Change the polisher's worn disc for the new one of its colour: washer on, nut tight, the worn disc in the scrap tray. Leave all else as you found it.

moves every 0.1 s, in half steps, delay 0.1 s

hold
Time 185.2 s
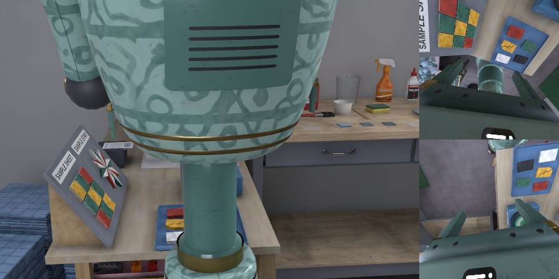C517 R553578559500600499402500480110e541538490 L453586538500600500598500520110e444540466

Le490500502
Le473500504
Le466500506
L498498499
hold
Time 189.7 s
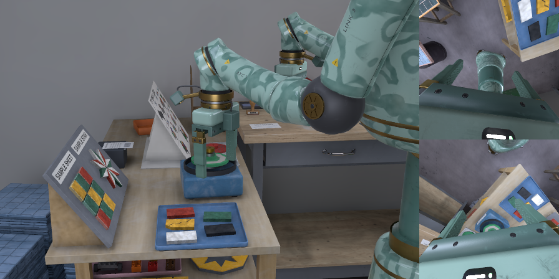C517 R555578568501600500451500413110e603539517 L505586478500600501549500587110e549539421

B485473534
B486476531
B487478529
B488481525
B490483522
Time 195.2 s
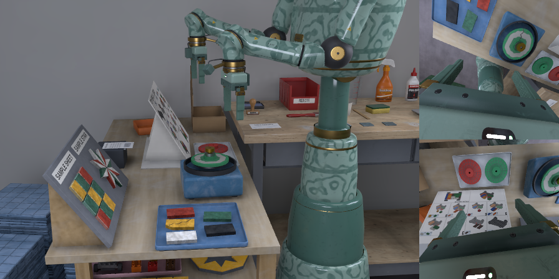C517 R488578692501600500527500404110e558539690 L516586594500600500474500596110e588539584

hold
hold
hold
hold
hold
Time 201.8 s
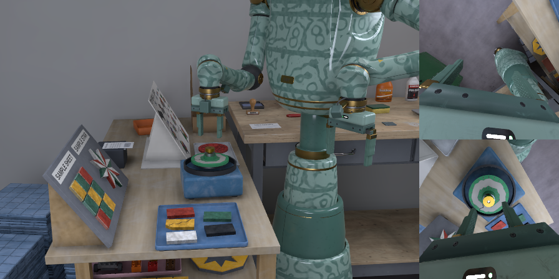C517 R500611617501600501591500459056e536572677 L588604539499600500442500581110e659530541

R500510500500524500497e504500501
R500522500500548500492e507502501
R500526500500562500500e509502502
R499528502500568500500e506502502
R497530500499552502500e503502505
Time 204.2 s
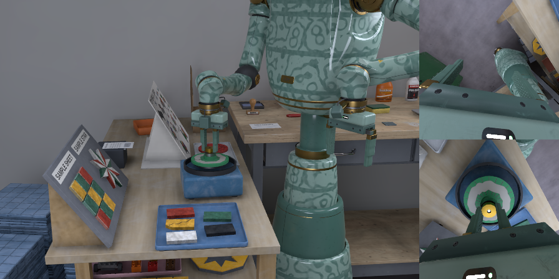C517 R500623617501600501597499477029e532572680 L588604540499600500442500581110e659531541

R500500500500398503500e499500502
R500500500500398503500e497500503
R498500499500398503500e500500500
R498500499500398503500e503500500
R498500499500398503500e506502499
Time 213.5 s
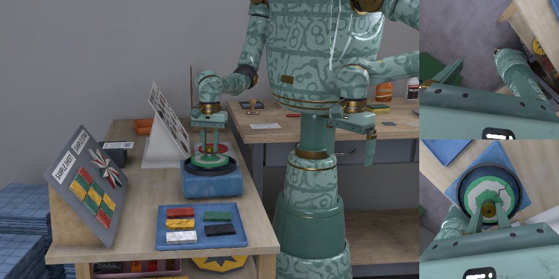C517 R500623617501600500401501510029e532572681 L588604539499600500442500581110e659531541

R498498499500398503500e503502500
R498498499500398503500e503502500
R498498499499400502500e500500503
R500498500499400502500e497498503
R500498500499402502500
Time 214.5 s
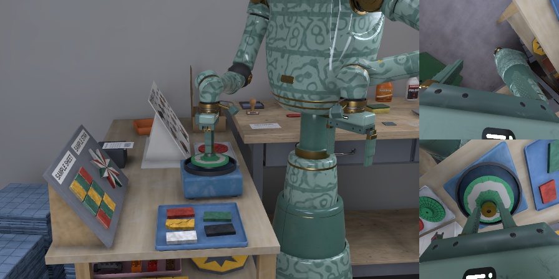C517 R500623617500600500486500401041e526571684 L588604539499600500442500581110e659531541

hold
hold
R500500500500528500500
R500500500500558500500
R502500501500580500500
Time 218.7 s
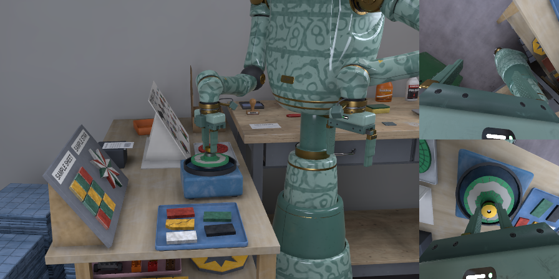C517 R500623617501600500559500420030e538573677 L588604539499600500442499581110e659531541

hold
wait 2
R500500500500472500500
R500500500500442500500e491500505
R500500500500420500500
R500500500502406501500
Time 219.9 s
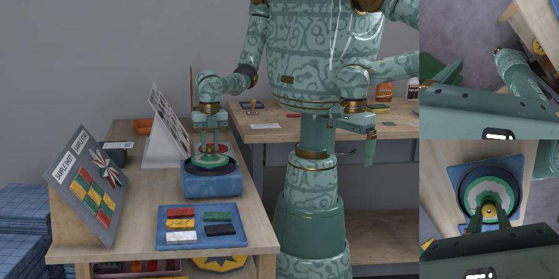C517 R500623617501600501592499540029e532572681 L588604539499600500442499581110e659531541

R499500502500400503500e504502498
R499500502500400503500e500502503
R499500502500400503500e500502503
R499500502500398503500e502500501
R499500502499398502500e503500500
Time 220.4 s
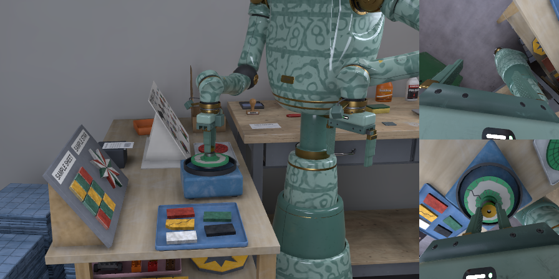C517 R500623617500600500519500598029e532572681 L588604539499600500442499581110e659531541

R499500502499398502500e503502500
R499500502500400503500e503502500
R499500502502400501500e504502498
R499500502502398501500e497500500
R499500502500398503500e495500503
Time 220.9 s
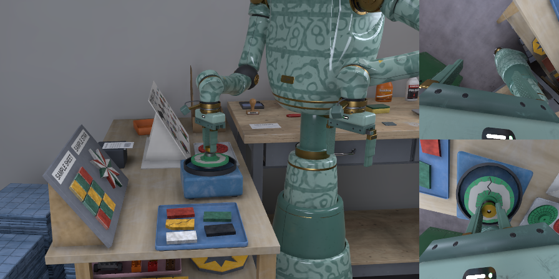C517 R500623617500600500429500571029e532573682 L588604539499600500442499581110e659531541

R499500502500400503500e499500502
R499500502502398501500e501500498
R500500500500400503500e501500498
R500500500500400503500e503500500
R500500500500398503500e503500500
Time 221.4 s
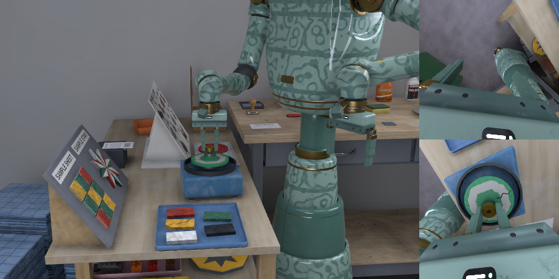C517 R500623617501600500402501482029e531572682 L588604539499600500442500581110e659531541

R500500500500400503500e503502500
R500500500499400502500e503502500
R500498500499400502500e500500503
R500498500499402502500e499500502
R500498500499418502500
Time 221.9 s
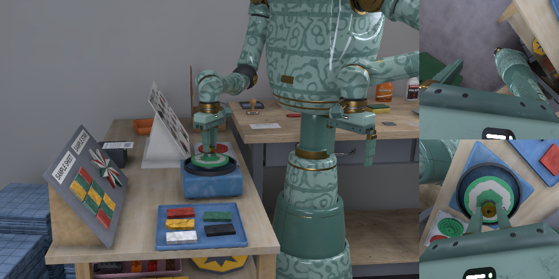C517 R500623617501600500458501409029e531572681 L588604539499600500442500581110e659531541

R500498500499440502512
R500498500499468502500
hold
hold
R502500501500500500500
hold
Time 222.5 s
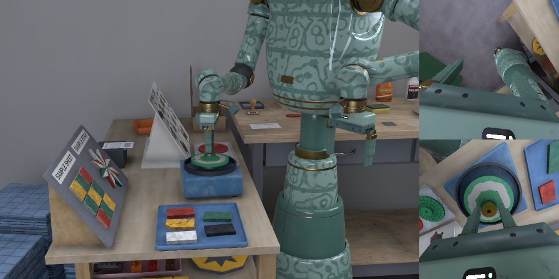C517 R500623617500600500485500401041e528572683 L588604539499600500442499581110e659531541

hold
R500500500500528500500
R500500500498558499500
R500500500498580499500
R500500500500592500500
R502500501500598500500e535502480
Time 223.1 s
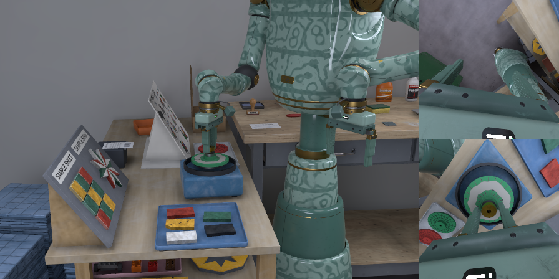C517 R500623617501600499441500419041e536573679 L588604539499600500442500581110e659531541

R502500501500600500500e515500491
R499500502500600500500e503500500
R499500502500600500500e500500500
R500498500500600500500e499500502
R500498500500602500500e499500502
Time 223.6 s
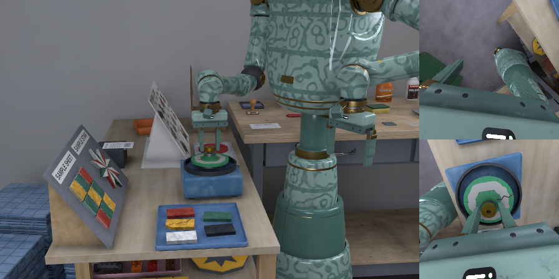C517 R500623617500600499400500502041e538573678 L588604539499600500442500581110e659531541

R499500502500602500500e502500501
R500500500500600500500e502500501
R502500501498600499500e499500502
R500500500498602499500e502500501
R500500500500600500500e500500500
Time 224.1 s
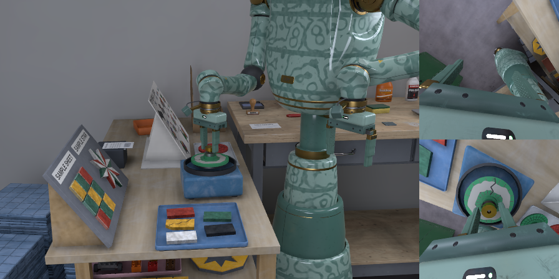C517 R500623617500600500445500584041e538573678 L588604539499600500442500581110e659531541

R500498500500600500500e499500502
R499498502500600500500e499500502
R499500502500600500500e497500500
R502500501500602500500e501500498
R502500501500600500500e501500498
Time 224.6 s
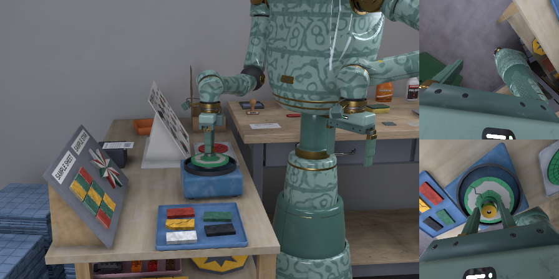C517 R499623617499600500538500592041e538573678 L588604539499600500442499581110e659531541

R500500500498600499500e501500498
R500498500498600499500e498498499
R500498500500602500500e497498500
R500500500500600500500e497500500
R500500500500602500500e497500500
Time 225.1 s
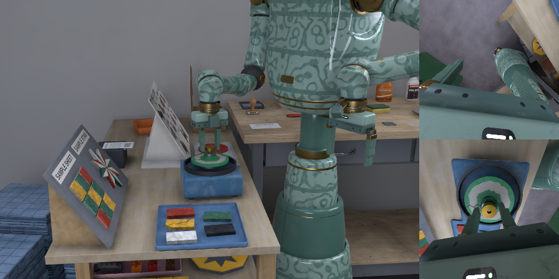C517 R499623617500600501598500521041e538573678 L588604539499600500442500581110e659531541

R500498500500602500500e500500500
R500500500498602499500e500500500
R502500501498598499500e499500502
R502500501500580500500e499500502
R500500500500558500500
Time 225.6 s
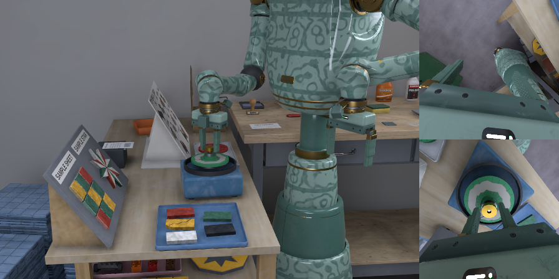C517 R500623617501600501574500433041e537573678 L588604539499600500442500581110e659531541

R500498500500532500500e505500497
hold
hold
R499500502500500500460
hold
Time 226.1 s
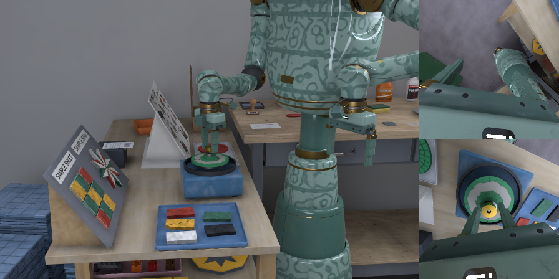C517 R500623617501600501559500419038e538573677 L588604539499600500442500581110e659531541

hold
hold
hold
hold
R500500500500472500500
R500500500500442500500e493500505
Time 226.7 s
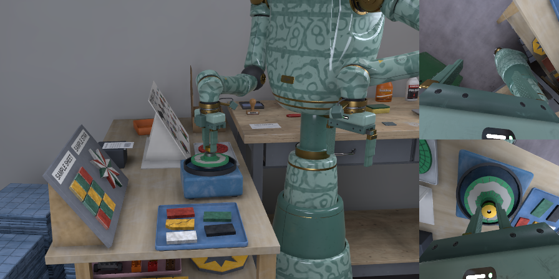C517 R500623617501600501566500425030e537573678 L588604539499600500442499581110e659531541

R500500500500420500500
R498500499500406500500
R499500502500402500500
R499500502499400502500e483498512
R499500502502400501500e497500503
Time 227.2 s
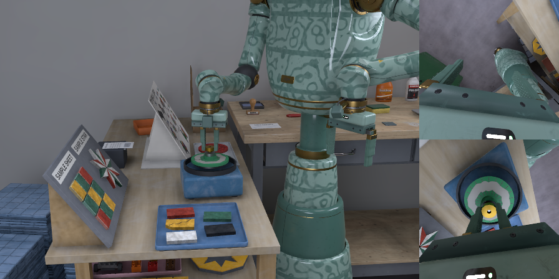C517 R500623617500600501600500501030e532572681 L588604539499600500442500581110e659531541

R500500500502398501500e504502498
R500498500499398502500e497500503
R500498500499398502500e496500505
R499500502500398503500e502500501
R499500502500400503500e503502500
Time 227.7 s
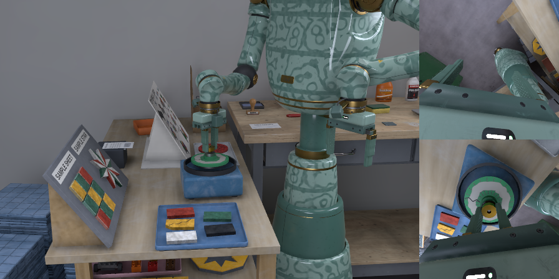C517 R500623617500600501554500584030e531572681 L588604539499600500442499581110e659531541

R499500502500400503500e503502500
R499500502502400501500e503502500
R499498502500400500500e500500500
R499498502499400502500e497500503
R499498502500398503500e497500503
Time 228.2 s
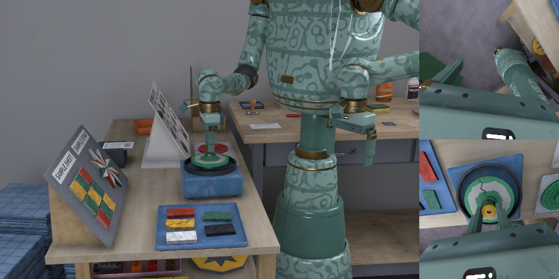C517 R500623617500600500463500593030e532573682 L588604539499600500442499581110e659531541

R499498502502398501500e500500500
R499500502502400501500e501500498
R499500502500400503500e502500501
R499500502500398503500e502500501
R499500502500398503500e503502500
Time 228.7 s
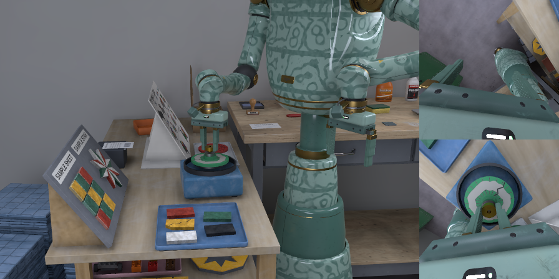C517 R500623617501600499402501521030e531572682 L588604539499600500442499581110e659531541

R499500502500400503500e503502500
R499500502500398503500e503500500
R499500502500398503500e503500500
R499498502500400503500e503502500
R499498502500400503500e499502504
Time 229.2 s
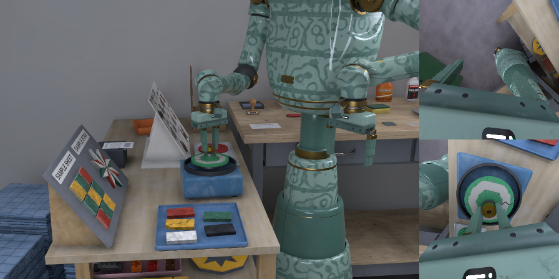C517 R500623617501600500427501432030e531573681 L588604539499600500442499581110e659531541

R499498502499402502500e488498508
R499498502499420502500
R499498502499442502512
R499498502499468502500
hold
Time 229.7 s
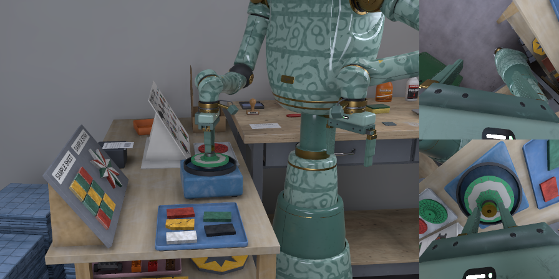C517 R500623617501600500484501401042e527572683 L588604539499600500442500581110e659531541

hold
hold
R500500500
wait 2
R500500500500526500500
R500500500500556500500
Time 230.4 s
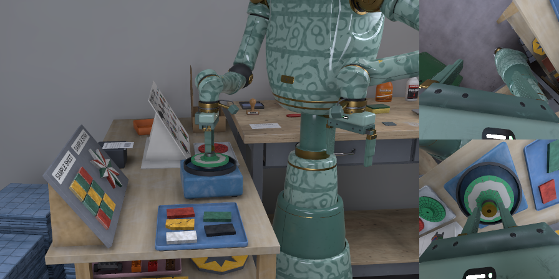C517 R499623617501600500481500402042e528572683 L588604539499600500442500581110e659531541

R502500501500580500500
R502500501500594500500
R502500501500598500500
R502500501500600500500e526502488
R500498500499600502500e504500501
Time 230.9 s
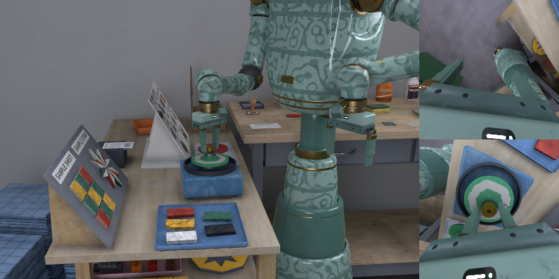C517 R500623617501600500415501448042e538573678 L588604539499600500442500581110e659531541

R499500502499600502500e502500501
R499500502500600500500e503500500
R500500500500600500500e498500499
R501500498500600500500e496500502
R500500500498600499500e499500502
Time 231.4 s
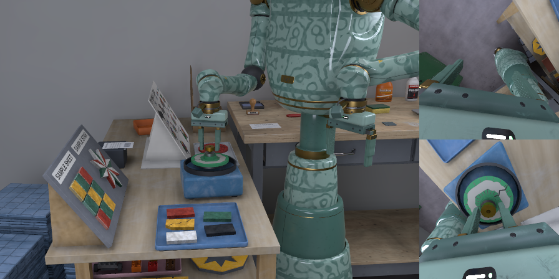C517 R500623617500600500409500541042e538573678 L588604539499600500442499581110e659531541

R499498502498600499500e500500500
R502498501500600500500e500500500
R502500501500600500500e500500500
R500500500500602500500e499500502
R500500500500600500500e498500499
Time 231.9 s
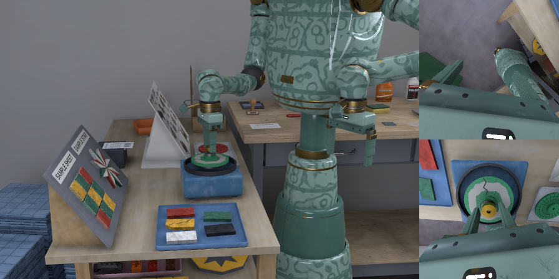C517 R500623617500600500482500598042e538573678 L588604539499600500442500581110e659531541

R500500500500600500500e500500500
R500498500498600499500e499500502
R500498500498602499500e500500500
R500500500500600500500e500500500
R502500501500600500500e500500500
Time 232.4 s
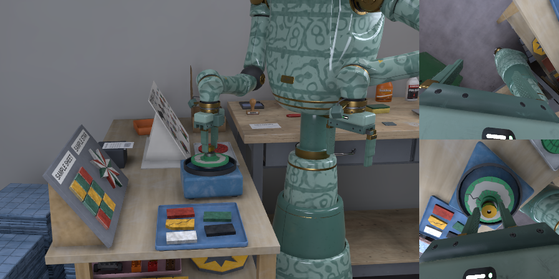C517 R500623617500600500571500571042e538573678 L588604539499600500442499581110e659531541

R500498500500600500500e497500500
R500500500500596500500e498498499
R500500500500580500500e501498498
R500498500498560499500e499500502
R502500501498532499500
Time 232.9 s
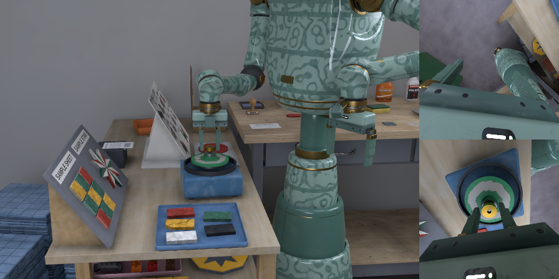C517 R500623617500600501600500493042e537573677 L588604539499600500442500581110e659531541

hold
hold
R500498500500500500460
hold
hold
